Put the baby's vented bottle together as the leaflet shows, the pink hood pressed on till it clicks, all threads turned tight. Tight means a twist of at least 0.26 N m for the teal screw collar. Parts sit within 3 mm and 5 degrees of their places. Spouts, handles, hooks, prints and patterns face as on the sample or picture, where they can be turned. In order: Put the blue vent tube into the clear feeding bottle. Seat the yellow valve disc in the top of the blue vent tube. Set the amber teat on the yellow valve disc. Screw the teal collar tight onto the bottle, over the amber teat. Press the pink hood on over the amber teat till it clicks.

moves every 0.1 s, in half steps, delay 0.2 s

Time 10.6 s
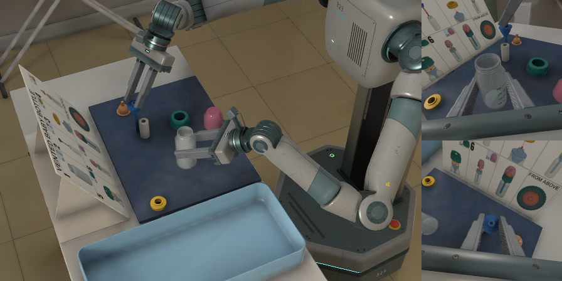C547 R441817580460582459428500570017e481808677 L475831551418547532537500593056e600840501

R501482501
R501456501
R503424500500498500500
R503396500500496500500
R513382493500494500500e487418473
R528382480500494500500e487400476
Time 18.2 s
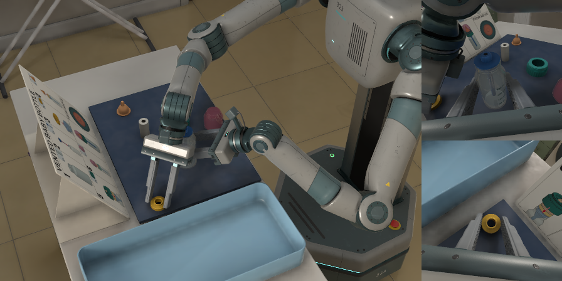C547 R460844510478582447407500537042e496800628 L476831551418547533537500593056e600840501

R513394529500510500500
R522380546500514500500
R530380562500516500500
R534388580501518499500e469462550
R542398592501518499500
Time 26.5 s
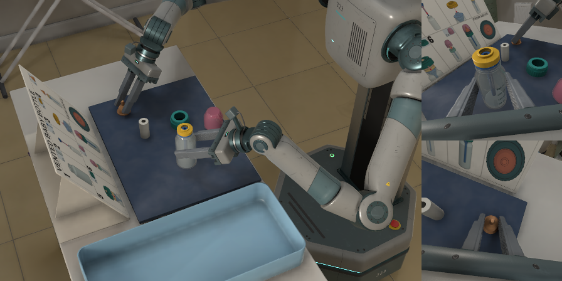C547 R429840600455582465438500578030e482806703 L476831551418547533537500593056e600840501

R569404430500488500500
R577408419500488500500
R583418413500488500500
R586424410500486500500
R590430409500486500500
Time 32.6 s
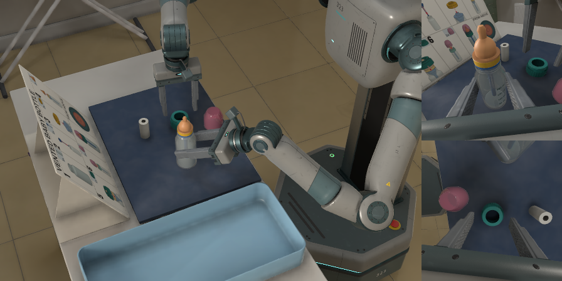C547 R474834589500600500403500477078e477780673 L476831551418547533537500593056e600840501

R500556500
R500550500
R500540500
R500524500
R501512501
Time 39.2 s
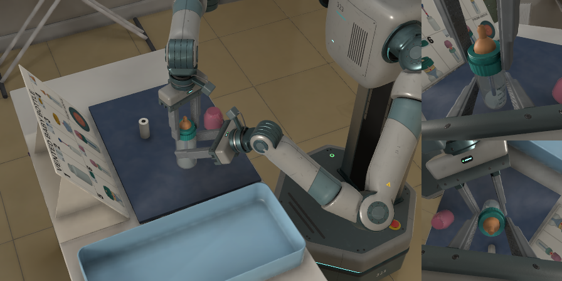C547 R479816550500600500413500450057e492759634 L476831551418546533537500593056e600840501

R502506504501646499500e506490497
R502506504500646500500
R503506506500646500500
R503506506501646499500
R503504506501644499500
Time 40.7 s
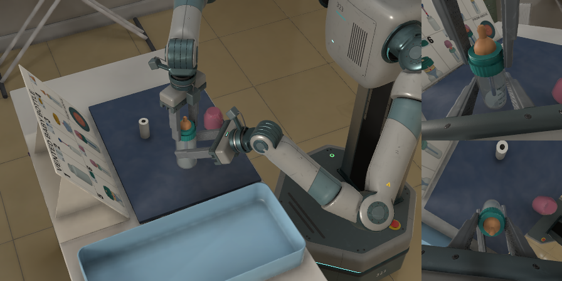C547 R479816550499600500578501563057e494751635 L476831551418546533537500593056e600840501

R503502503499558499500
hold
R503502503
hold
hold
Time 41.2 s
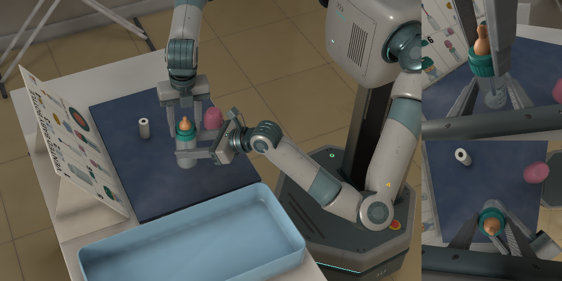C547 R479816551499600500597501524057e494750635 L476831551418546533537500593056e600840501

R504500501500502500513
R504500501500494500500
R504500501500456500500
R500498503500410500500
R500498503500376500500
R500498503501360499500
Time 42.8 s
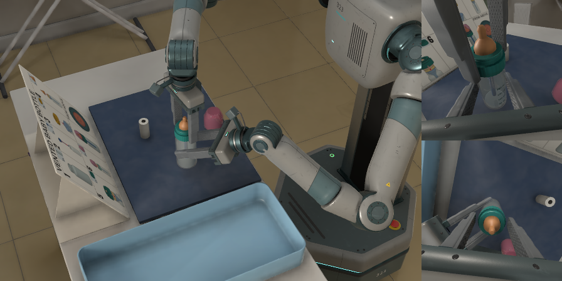C547 R479816550500600500431500572070e492756634 L476831551418547533537500593056e600840501

R500498503500352500500
R500498503500352500500
R502498504500354500500
R503500503500352500500
R503498503500352500500
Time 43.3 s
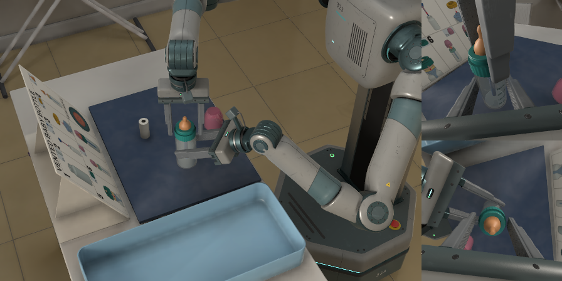C547 R479816550500600500402500479070e492759634 L476831551418547533537500593056e600840501

R500500503500352500500
R500498503500352500500
R500498503500352500500
R500498503500352500500
R500498503500352500500
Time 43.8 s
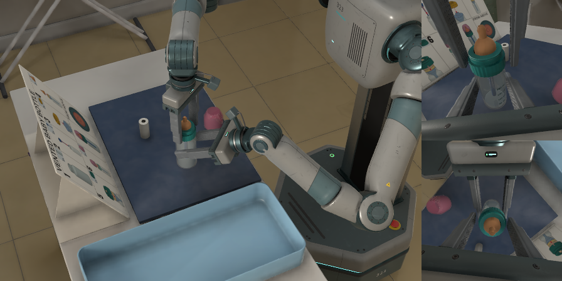C547 R479816550500600500467500406070e492760634 L476831551418547533537500593056e600840501

R500498503500352500500
R503498503500352500500
R503500503500352500500
R503500503501360501500
R500500503501398501500
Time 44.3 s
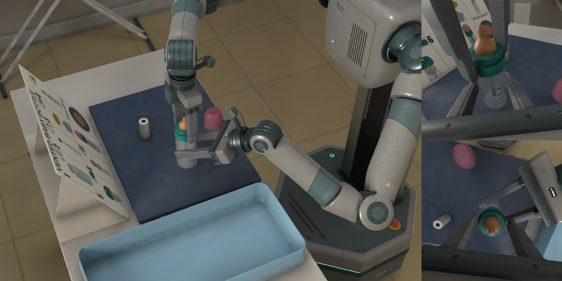C547 R479816550500600500555500416070e492761634 L476831551418547533537500593056e600840501

R500498503500442500500
hold
hold
hold
R500498503500500500480
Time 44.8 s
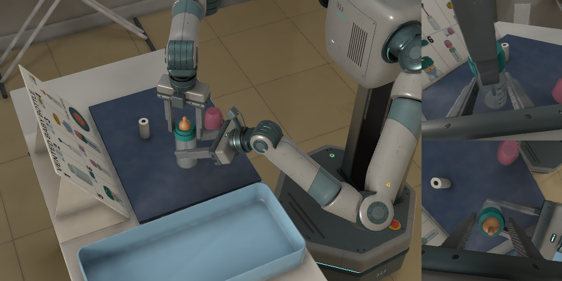C547 R479816550500600500594500467070e492762634 L476831551418547533537500593056e600840501

hold
hold
hold
R503498503500508500493
R503498503500546500500
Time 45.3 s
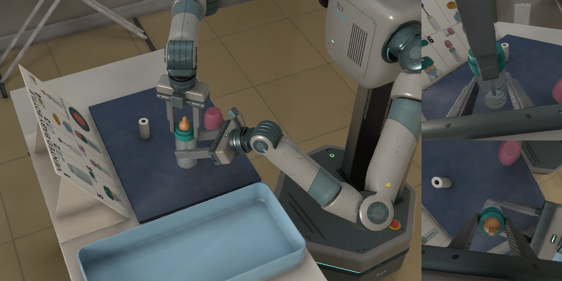C547 R479816550500600500595500467056e492762633 L476831551418546533537500593056e600840501

R503498503500590500500
R503500503500626500500
R503500503500642500500
R503500503500648500500
R502500504500648500500
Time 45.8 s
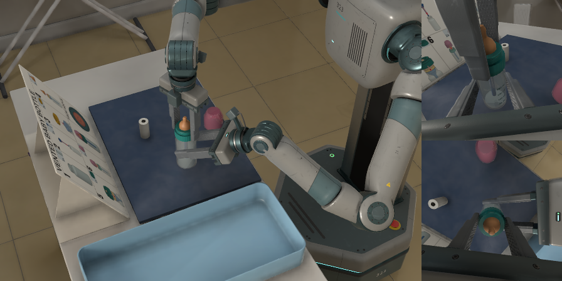C547 R479816550500600500569500428056e492762634 L476831551418546533537500593056e600840501

R502500504500650500500
R502500504500650500500e503490497
R502500504500650500500
R502500504500650500500
R502500504500650500500
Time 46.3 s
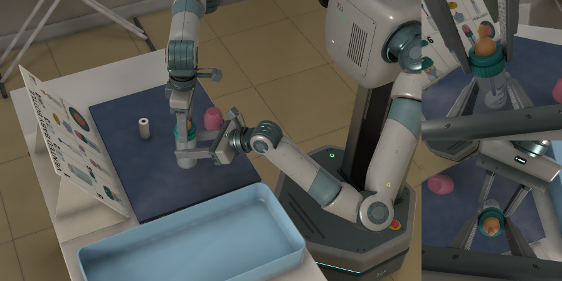C547 R479817550500600500464500407056e492760634 L476831551418546533537500593056e600840501

R502500504501650499500
R502500504501650499500
R502500504501650499500
R503500506501650499500
R503500506501650499500
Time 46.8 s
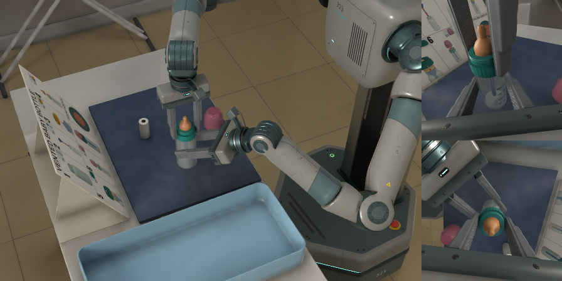C547 R479817550500600500401500483056e492758634 L476831551418546533537500593056e600840501

R503500506501650499500
R503500506500650497500
R504500504500650497500
R504500504500646497500
R504500504501630499500
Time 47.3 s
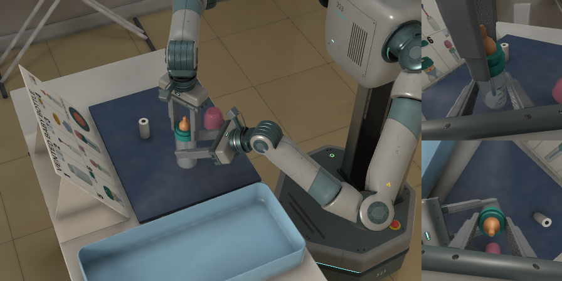C547 R479817550499600500435500576056e492756635 L476831551418546533537501593056e600840501

R504500504501608499500
R504500504500586497500
R504500504499570499500
R503500503499548499500
hold
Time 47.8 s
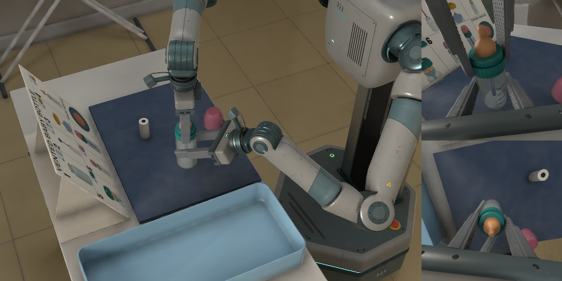C547 R479817550500600500499500600057e493755635 L476831552419546536541500591056e601839500

hold
hold
hold
R501500501500510500523
hold
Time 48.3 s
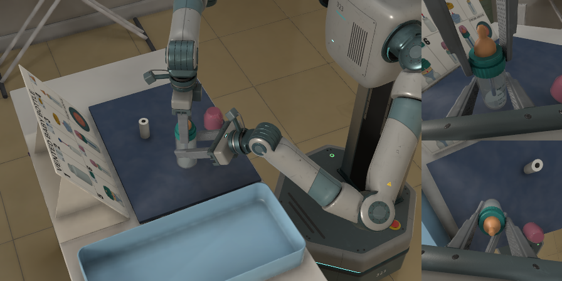C547 R479817550500600500509500600057e493755635 L476831552419546536541500591056e601839500

hold
hold
R500492503
R500466503494492503500
R502434504490480507500
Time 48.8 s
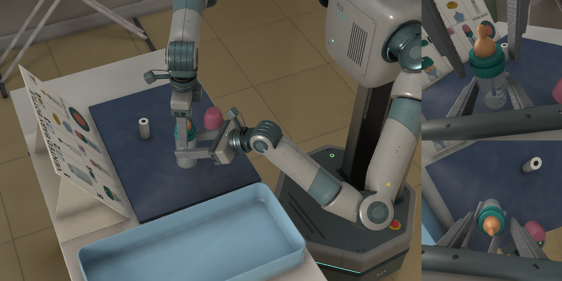C547 R479817550500600500513500599080e493755634 L476831551418546533537500593056e600840501

R504404510486468512500
R510390518486460514500
R518394534485456516500
R525410549485454519500
R533446567486454520500e474464602
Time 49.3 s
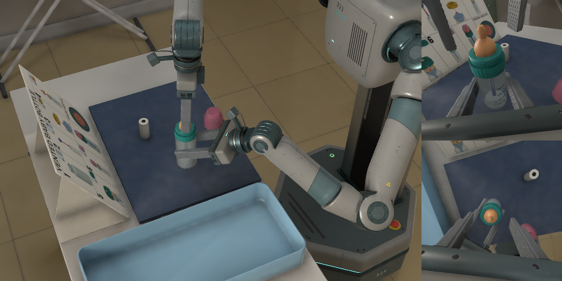C547 R480801552493599492492508599080e492745642 L476831551418546533537500593056e600840501

R540482580486454520500
R543518582488454522500
R543542580488454522500
R540558574489454523500
R538568570491456524500
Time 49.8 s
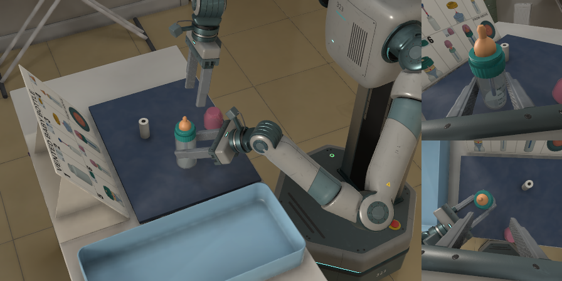C547 R487796565484596479463513592080e487741660 L476831551418546533537500593056e600840501

R536576567492456526500
R535582564494458527500
R534588563495458528500
R534590560495460528500
R530584550496466524500e486550550
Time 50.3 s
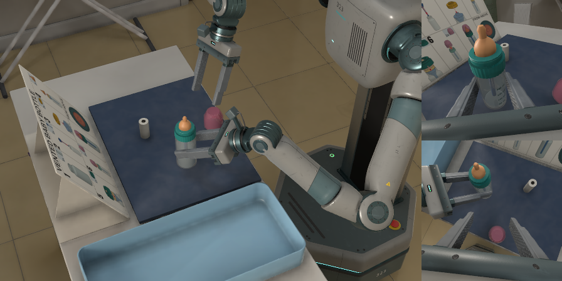C547 R494812579474590466433508574080e481750681 L476831551418546533537500593056e600840501

R524570539496474518500
R516544524497484511500
hold
hold
hold
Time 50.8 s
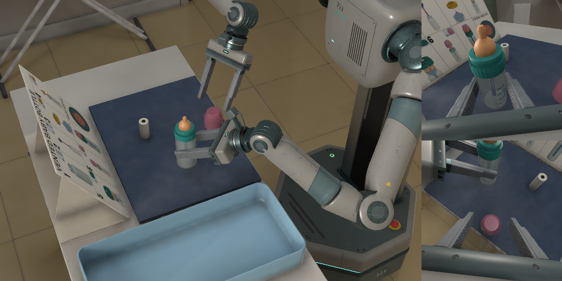C547 R498825587469586459420500561080e479758688 L476831551418547533537500593056e600840501

R501500501
hold
R499516501
R497544500
R496566499
R496574499e493554490
R497564500e494542494
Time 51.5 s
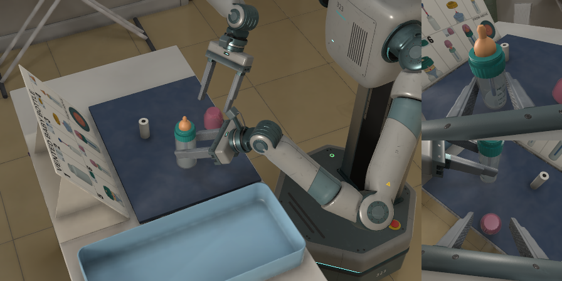C547 R498829587469586459420500560080e478762688 L476831551418546533537500593056e600840501

R500548500
R500532500
R500518500
hold
hold
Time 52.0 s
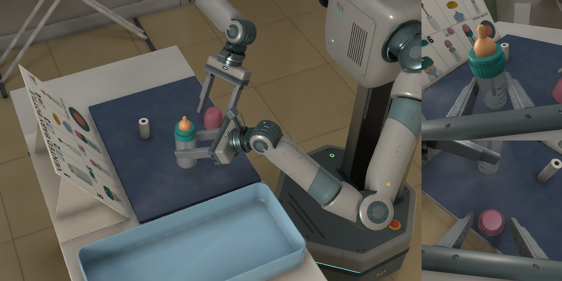C547 R497840586469586459420500560080e477769687 L476831551418547533537500593056e600840501

hold
R501498501500500500467
hold
hold
hold
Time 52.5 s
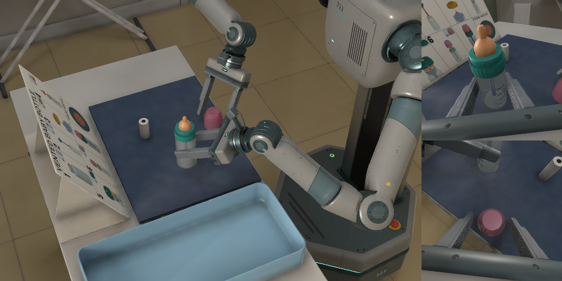C547 R497841586469586459420500560059e477769687 L476831551418546533537500593056e600840501

R500494500
R497472494499500501500
R493444485
R485412469496500504500e507446490
R479388455494500506500e511432480
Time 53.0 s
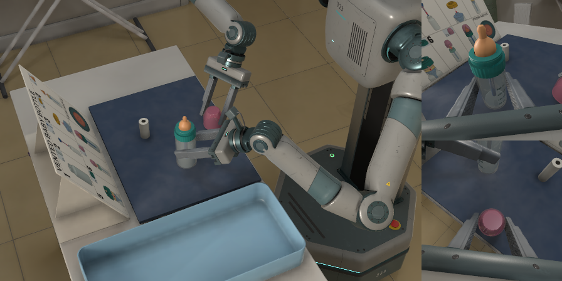C547 R497839586469585458420500560057e477768687 L476831551418547533537500593056e600840501

R475376443492500506500e514426477
R470370436490500507500
R469372431490500507500
R467372430489500509500
R466376426489500509500
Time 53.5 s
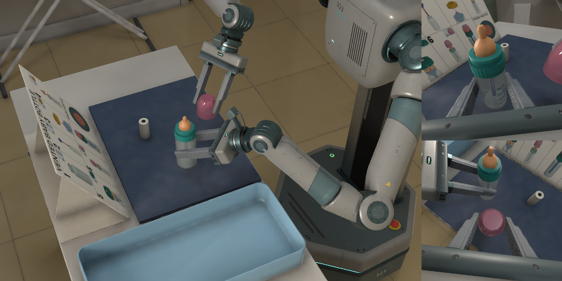C547 R491815574465582454420500560057e480753682 L476831551418546533537500593056e600840501

R463380423489500509500e517450459
R460392418489500509500e519456451
R458410416490500507500e517468447
R463450426492500506500e510490452
R467490439492500506500
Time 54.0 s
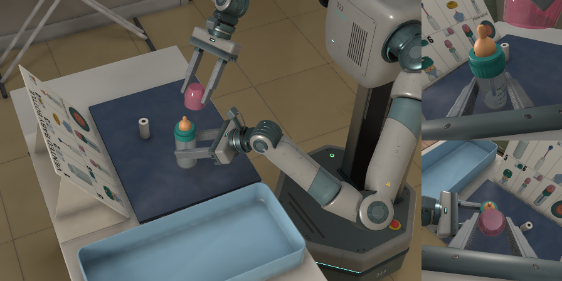C547 R484792559461577449420500560057e483743673 L476831551418546533537500593056e600840501

R479534461
R490564482493500504500
R497570494
R501560501
R503538503
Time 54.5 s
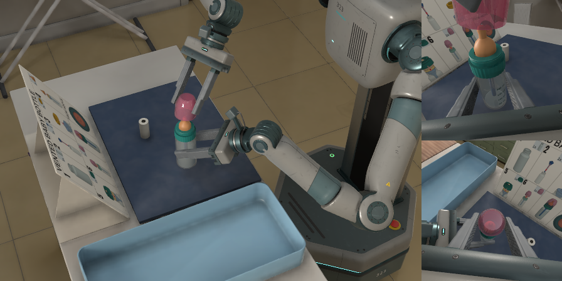C547 R479797550459574446420500561057e483748668 L476831551418546533537500593056e600840501

R503518503
hold
hold
hold
R501506501499500501500
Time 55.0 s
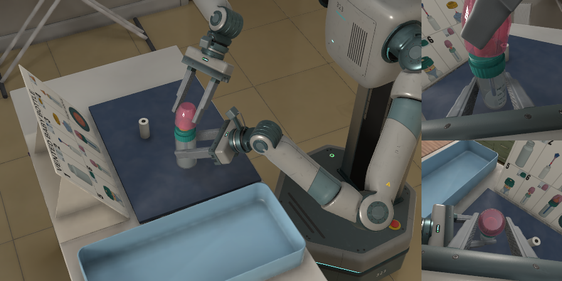C547 R479802550459573446420500560057e482752668 L476831551418546533537500593056e600840501

R500512500
R497514497
R494508494
R494506494507500496500
R497506494515500490500
R497508494521500484500e510484466
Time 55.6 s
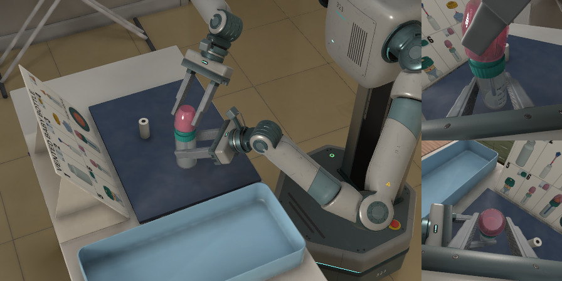C547 R479804550459573446420500560057e481753667 L476831551418546533537500593056e600840501

R498510496524500481500
R499514499519500485500
R501518501512500490500
R503516503
R503508503503500497500
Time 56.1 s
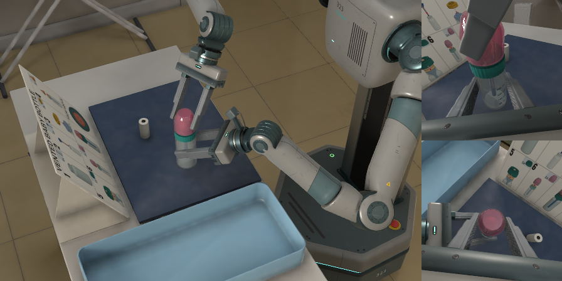C547 R478807549467584457420500560057e483751661 L476831551418546533537500593056e600840501

hold
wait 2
R501512501
R501520501
R501526501
R501532501
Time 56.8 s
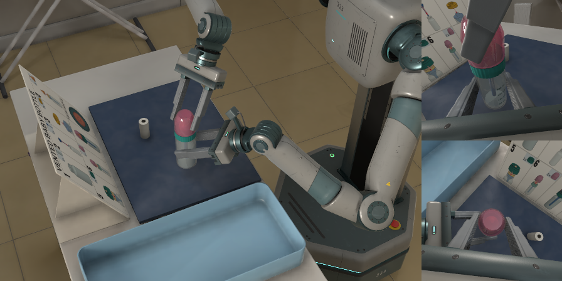C547 R478807549468585458420500560057e483751661 L476831551418546533537500593056e600840501

R501536501
R501540501
hold
R501540501
hold
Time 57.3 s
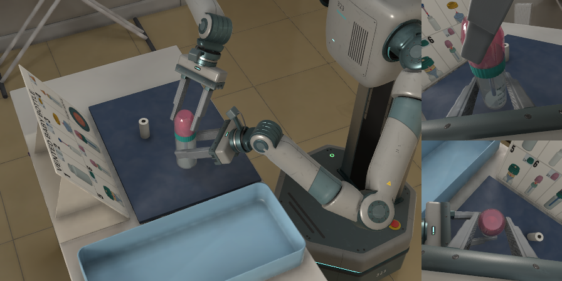C547 R478808549467584457420500561057e483751661 L476831551417546532537500593056e600840501

hold
R501526501
R501512501
R501500501
R503492503
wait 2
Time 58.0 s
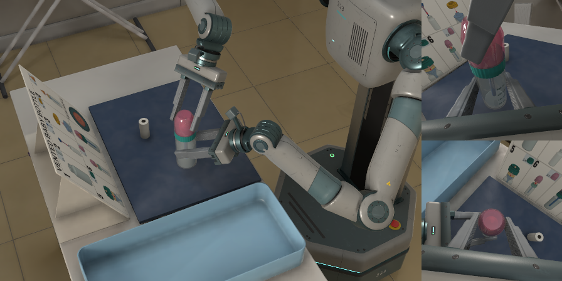C547 R478808549468584457420500561057e483751661 L476831551418546533537500593056e600840501

hold
R504496504
R503500503501498499529
R503502503
hold
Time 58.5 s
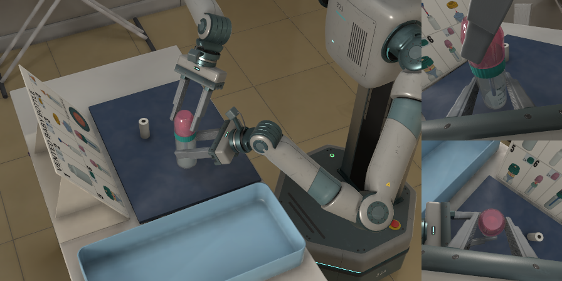C547 R478808549468585458420500561057e483751661 L476831551418546533537499593056e600840501

hold
R500500503 L500504500499500499534
R502496504
R506488508 L503502500
R512468517 L511492497
